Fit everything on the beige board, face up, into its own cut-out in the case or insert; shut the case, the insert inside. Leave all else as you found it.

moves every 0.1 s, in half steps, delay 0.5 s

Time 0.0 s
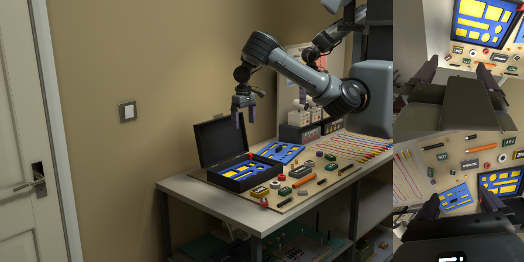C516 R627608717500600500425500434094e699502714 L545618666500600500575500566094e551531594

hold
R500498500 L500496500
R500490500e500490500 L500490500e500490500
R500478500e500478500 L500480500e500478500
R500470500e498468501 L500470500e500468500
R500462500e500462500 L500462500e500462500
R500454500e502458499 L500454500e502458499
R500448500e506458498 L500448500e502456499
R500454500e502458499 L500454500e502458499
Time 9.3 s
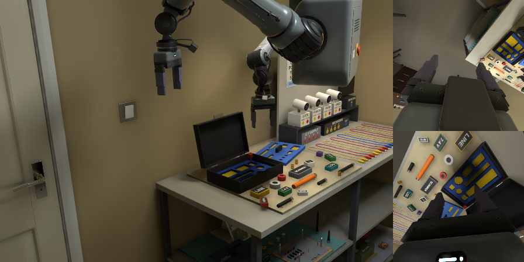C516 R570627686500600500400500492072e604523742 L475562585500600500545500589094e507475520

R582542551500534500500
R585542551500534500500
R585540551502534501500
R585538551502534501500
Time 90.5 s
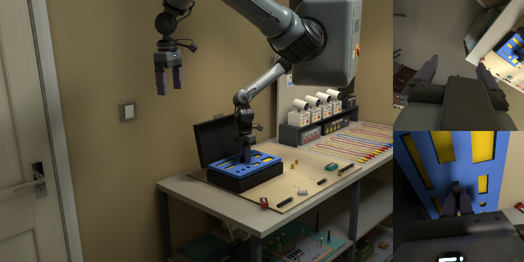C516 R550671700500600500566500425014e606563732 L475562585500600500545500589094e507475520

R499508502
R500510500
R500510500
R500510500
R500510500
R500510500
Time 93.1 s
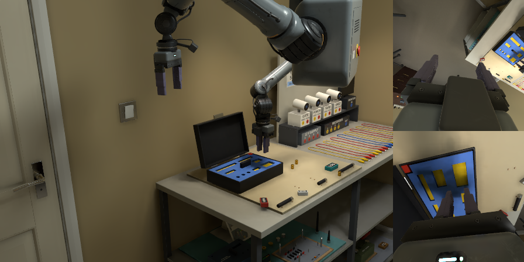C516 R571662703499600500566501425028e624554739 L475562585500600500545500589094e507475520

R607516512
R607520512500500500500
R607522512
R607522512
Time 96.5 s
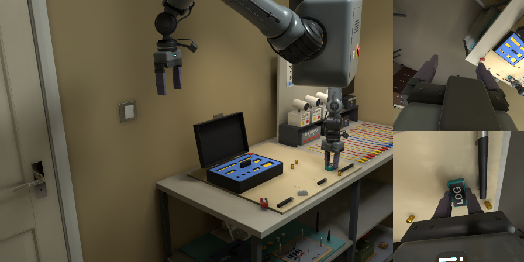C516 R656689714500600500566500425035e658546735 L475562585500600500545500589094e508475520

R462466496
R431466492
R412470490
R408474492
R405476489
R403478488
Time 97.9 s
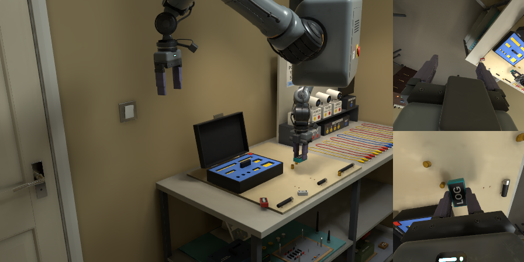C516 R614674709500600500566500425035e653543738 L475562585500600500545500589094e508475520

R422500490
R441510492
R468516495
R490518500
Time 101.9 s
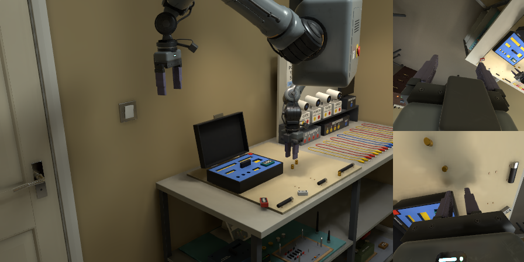C516 R606672706500600500566500425030e649546739 L475562585500600500545500589094e508475520

R602506506
R600506504
R602508503
R599512503
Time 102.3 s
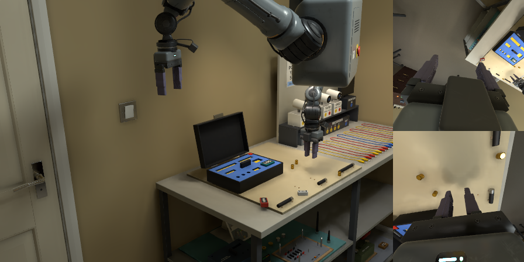C516 R631673707500600500566500425030e659537737 L475562585500600500545500589094e508475520

R582518502
R562522502
R533524500
R510520500e486526502
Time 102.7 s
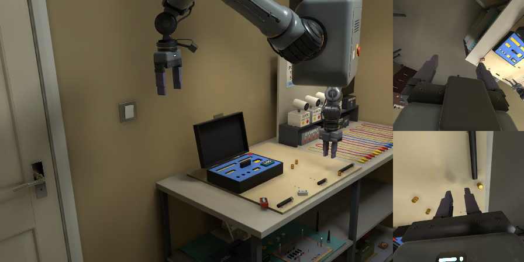C516 R654674708500600500566500425030e664533736 L475562585500600500545500589094e507475520

R497512500e488516503
R496504502e497504500
R504500498e500500500
Re500500500
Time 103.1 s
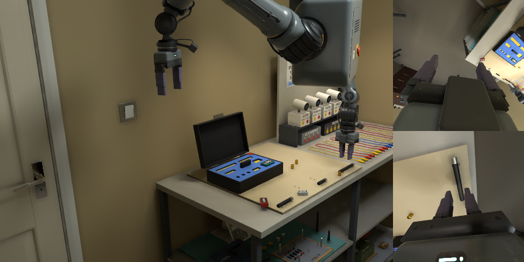C516 R673678709500600500566500425030e665537735 L475562585500600500545500589094e508475520

hold
hold
R500524503
R498546506
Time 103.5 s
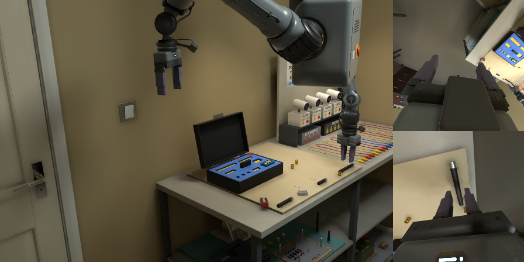C516 R674681709500600500566500425030e663540735 L475562585500600500545500589094e508475520

R495548504
R499536504
R500520503
hold
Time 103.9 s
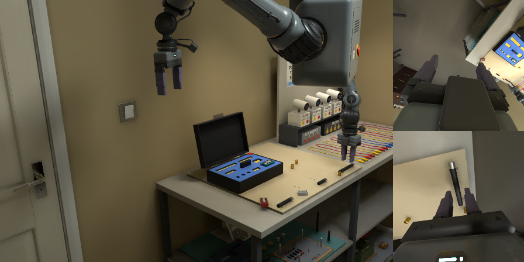C516 R674681709500600500566500425030e663540735 L475562585500600500545500589094e508475520

R500500500
R500500500500500500477
hold
hold
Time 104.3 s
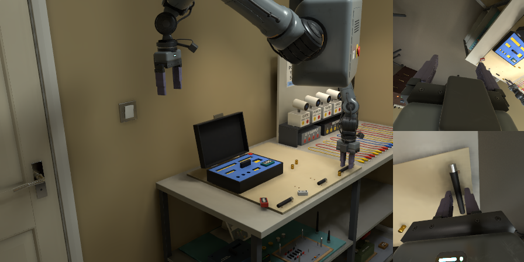C516 R674690710500600499566500425030e660549733 L475562585500600500545500589094e508475520

hold
hold
hold
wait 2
R497486500
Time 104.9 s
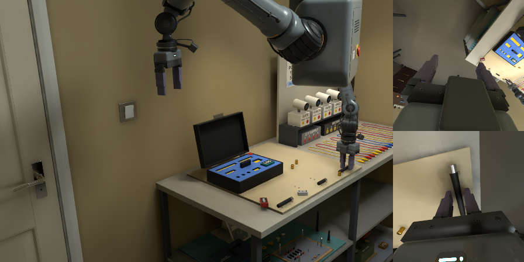C516 R673691710500600500566500425030e660550733 L475562585500600500545500589094e508475520

R488472499
R457466500
R422470496
R402472495
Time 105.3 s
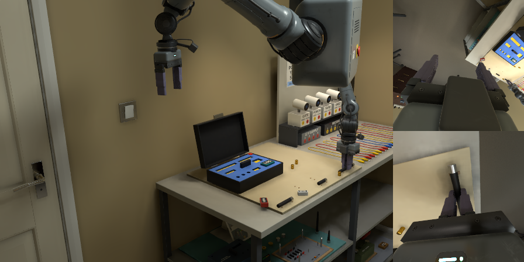C516 R674691710500600500566500425015e660550733 L475562585500600500545500589094e508475520

R398474494
R397476496
R396480493500500500500
R396480493
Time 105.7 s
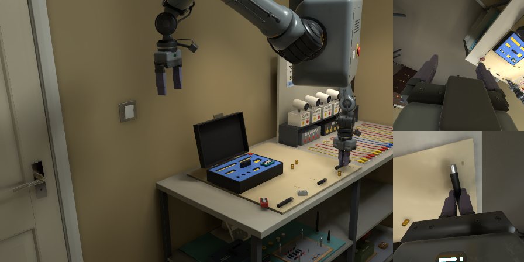C516 R667685710500600500566500425015e661545734 L475562585500600500545500589094e508475520

R394480494
R394482496
R395482495
R395484495
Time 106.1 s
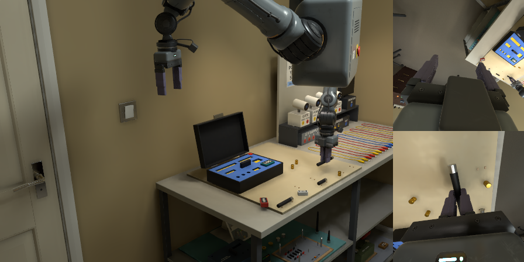C516 R644680709500600500566500425015e660540736 L475562585500600500545500589094e508475520

R395484495e443528509
R395484495
R392484495
R395486495
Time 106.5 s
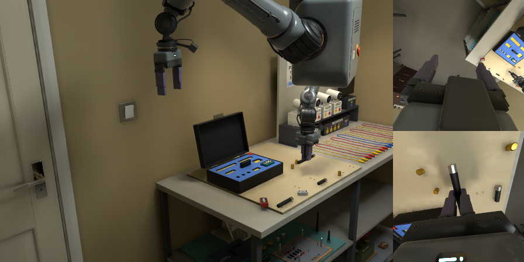C516 R621675707500600500566500425015e655542738 L475562585500600500545500589094e508475520

R395488495
R395488495
R394488494e416522491
R394490494e413518488
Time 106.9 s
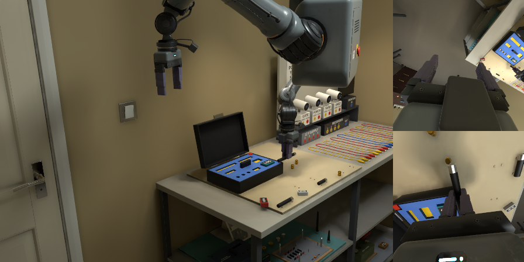C516 R597671706500600500566500425015e643548739 L475562585500600500545500589094e508475520

R395492495
R395494495
R392498495
R394504494
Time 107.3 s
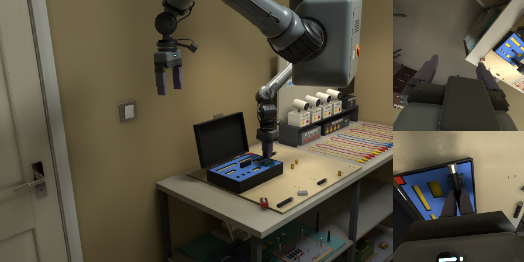C516 R574669704500600500566500425015e627555738 L475562585500600500545500589094e508475520

R400508496
R420520496
R444532497
R471534498
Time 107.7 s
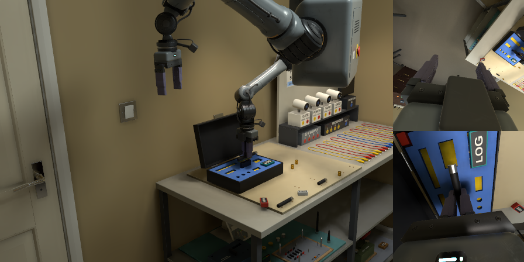C516 R550667703500600500566500425015e608559734 L475562585500600500545500589094e508475520

R492526501
R502516501
R502508501
R500504500
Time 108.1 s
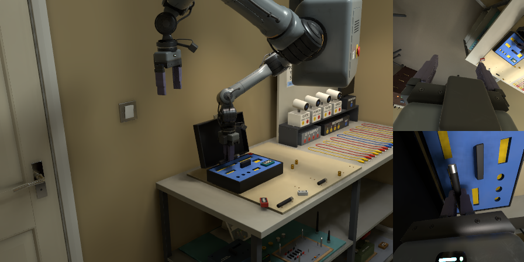C516 R530670701500600500566499425015e590563725 L475562585500600500545500589094e508475520

hold
hold
R500500500
hold
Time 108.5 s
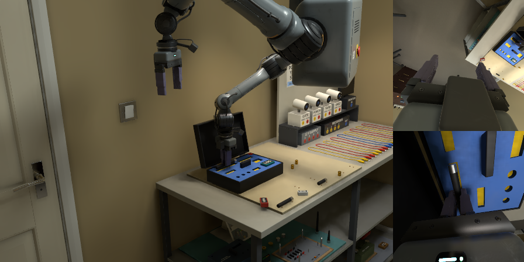C516 R528675701500600500566500425015e587566721 L475562585500600500545500589094e508475520

hold
R500502500
R500504497500498500500
R500506497
R500510500
R500510500500500500510
R500506500
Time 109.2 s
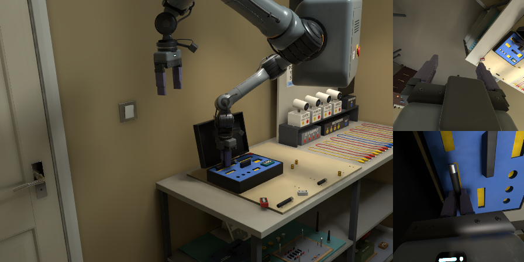C516 R528676701500600500566500425015e587566721 L475562585500600500545500589094e508475520

hold
hold
hold
hold
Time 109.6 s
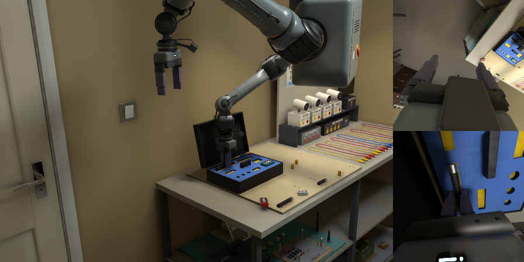C516 R528677701500600500567500425015e586567720 L475562585500600500545500589094e508475520

hold
hold
hold
R500484500e498486509
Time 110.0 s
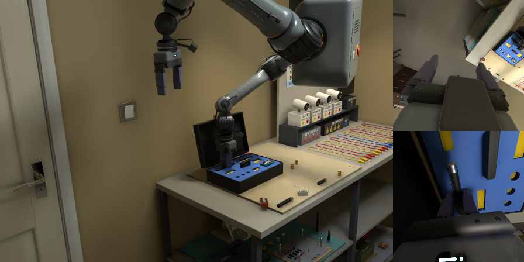C516 R528678701500600500567500425025e586567720 L475562585500600500545500589094e508475520

R504468498
R531456493
R563456483500500500505
R586466478
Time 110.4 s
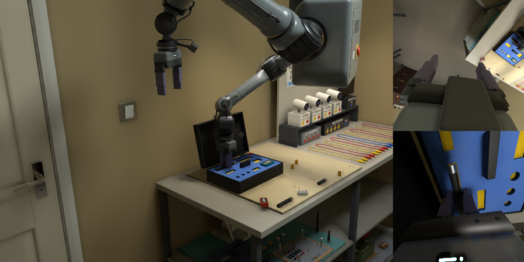C516 R528678701500600500567500425025e586567720 L475562585500600500545500589094e508475520

R596482474
R603494471
R603498471
R602502470e564490519
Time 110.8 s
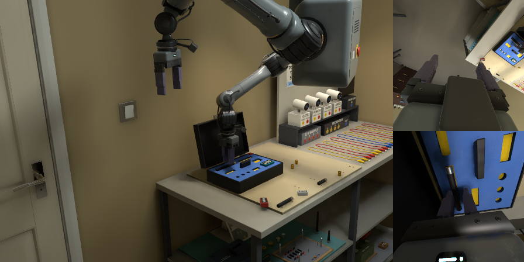C516 R533671700500600500567500425025e589564724 L475562585500600500545500589094e508475520

R602504473e562488515
R601506474e564492512
R603508471e564494509
R603510471
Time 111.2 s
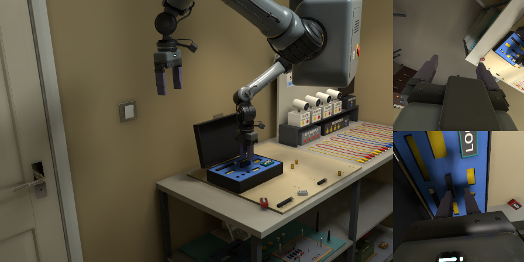C516 R554667694500600500567500425030e605562732 L475562585500600500545500589094e508475520

R602510473500502500500
R602512473
R602514473
R599514473
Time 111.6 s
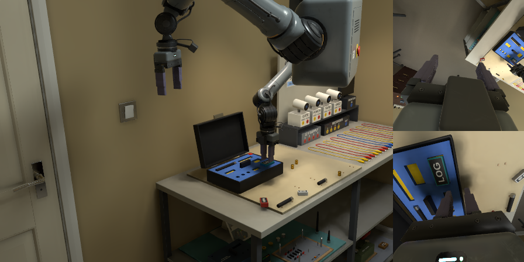C516 R577668688500600500567500425030e619560736 L475562585500600500545500589094e507475520

R599514473
R599518473e545488494
R596520474e535496491
R580524478
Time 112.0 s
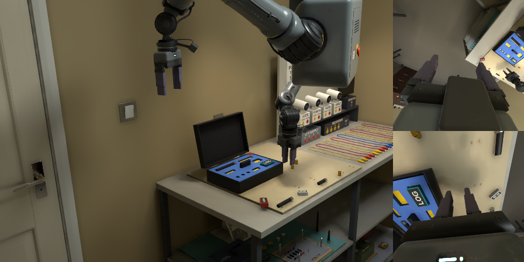C516 R600670682500600500566500425030e634558737 L475562585500600500545500589094e508475520

R562526485
R532526492
R508524496
R496514499
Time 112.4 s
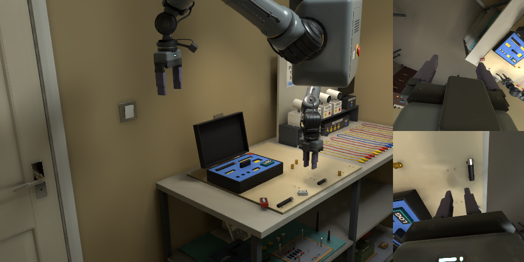C516 R623674676500600500566500425030e646556736 L475562585500600500545500589094e508475520

R497504500
hold
hold
R499524504
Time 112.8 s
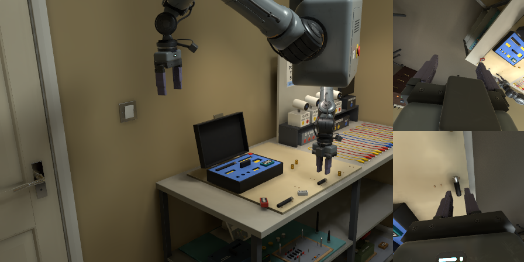C516 R634680674500600500566500425030e650558734 L475562585500600500545500590094e507475520

R499546507
R499546504
R500536503
R500520500
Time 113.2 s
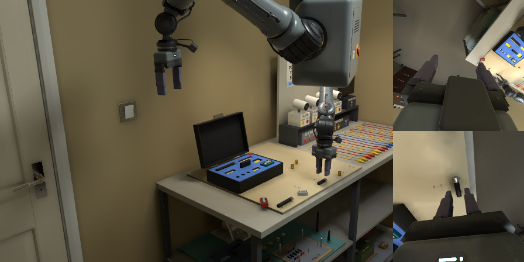C516 R634681674500600500566500425030e649559733 L475562585500600500545500589094e507475520

hold
R500500500
R500500500500500500478
hold
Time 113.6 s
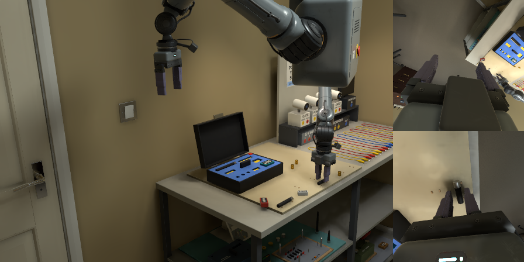C516 R633689675500600500566500425030e647564731 L475562585500600500545500589094e507475520

hold
hold
hold
hold
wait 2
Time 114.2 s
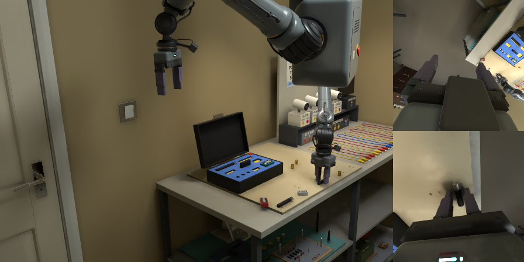C516 R633691675500600500566500425030e646566730 L475562585500600500545500589094e507475520

R499486502
R492472501
R462468506e489482514
R428468508
R409470510
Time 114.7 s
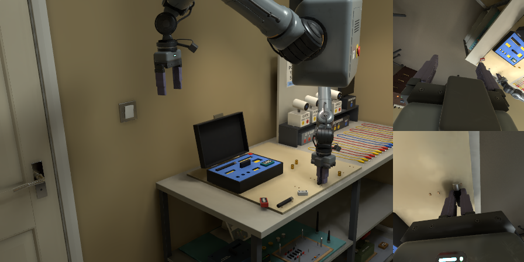C516 R633691675500600500566500425015e646566730 L475562585500600500545500589094e507475520

R407474512
R403476511
R403478511
R405480512e442512500
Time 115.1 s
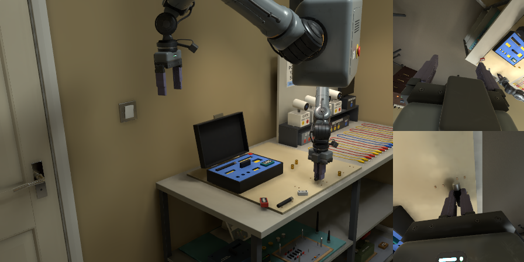C516 R628685675500600500566500425015e646563732 L476562585500600500545500590094e508475520

R405480512e436510498
R402480512e435512495
R405482512e435512493
R405484512
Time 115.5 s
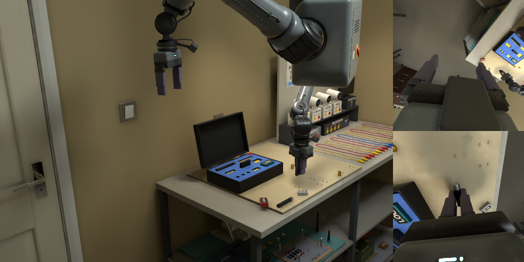C516 R609680677500600500566500425015e639563734 L475562585500600500545500589094e508475520

R403484511
R403484511
R403486511
R402488512
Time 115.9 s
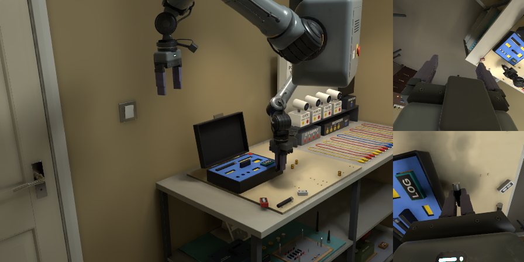C516 R585675680500600500566500425015e626565733 L475562585500600500545500590094e507475520

R402490512e429498478
R402494512
R405498512
R423510508
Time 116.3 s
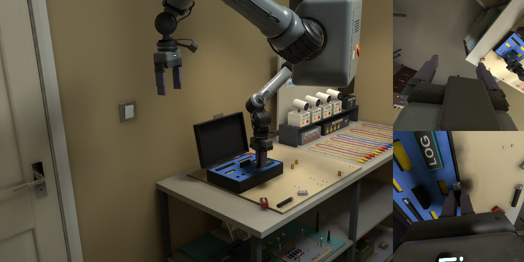C516 R563671682500600500566500425015e611567731 L475562585500600500545500589094e508475520

R444522507
R472526504
R492522501
R500514500
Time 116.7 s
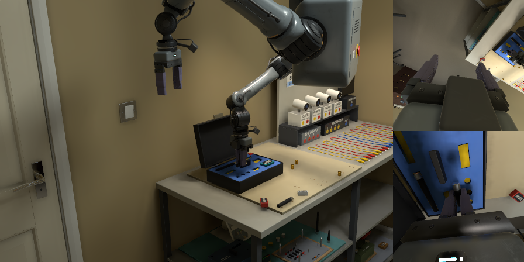C516 R541670685500600500566500425015e596567725 L475562585500600500545500589094e508475520

R502508501
hold
R501504498
R500502500
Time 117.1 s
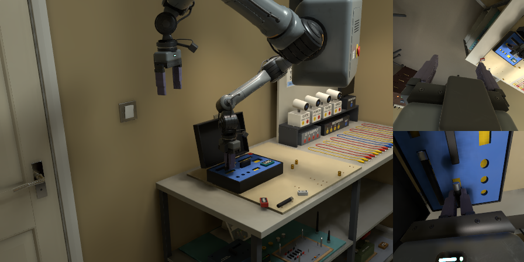C516 R531674686500600500566500425015e587569719 L475562585500600500545500589094e508475520

hold
hold
R500500500
R500504500
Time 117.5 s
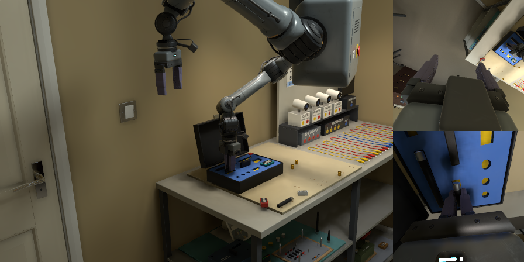C516 R531676686500600500566500425015e587570718 L475562585500600500545500589094e508475520

R500508500
R500510500
R500510500500500500510
hold
hold
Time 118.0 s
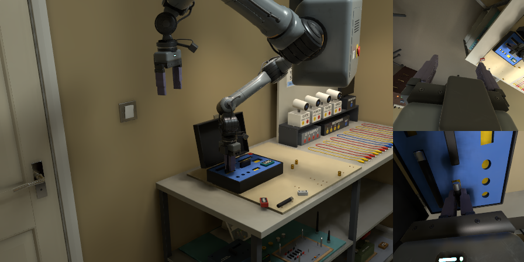C516 R531676686500600500566500425015e587570718 L475562585500600500545500589094e507475520

hold
hold
hold
hold
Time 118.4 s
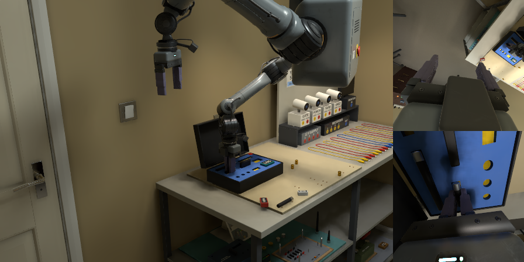C516 R531678686500600500566500425015e587571717 L475562585500600500545500589094e507475520

hold
hold
hold
hold
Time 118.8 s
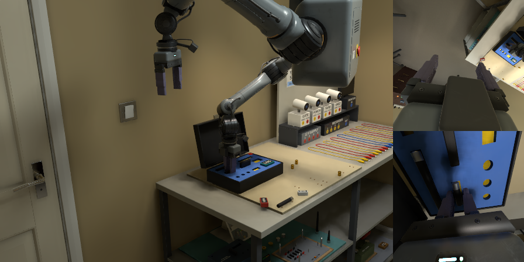C516 R531678686500600500566500425025e587571717 L475562585500600500545500589094e507475520

hold
hold
R500486500
R504470495
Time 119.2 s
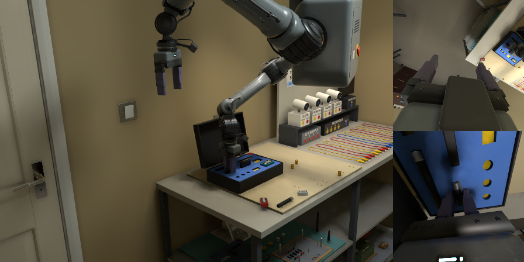C516 R531678686500600500566500425025e587571717 L475562585500600500545500589094e507475520

R525470471
R551480441500500500505e517502511
R567492423
R568496421
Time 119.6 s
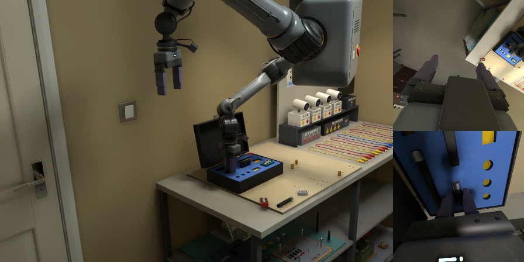C516 R531678686500600500566500425025e587571717 L475562585500600500545500589094e507475520

R570500420
R571502418
R571504418
R570506420e504528472
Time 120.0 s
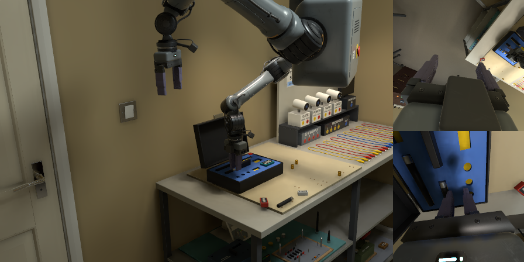C516 R539672677500600500566501425025e589570720 L475562585500600500545500589094e508475520

R570508420e502530468
R568510419e504536462
R570512420e505538458
R567514423
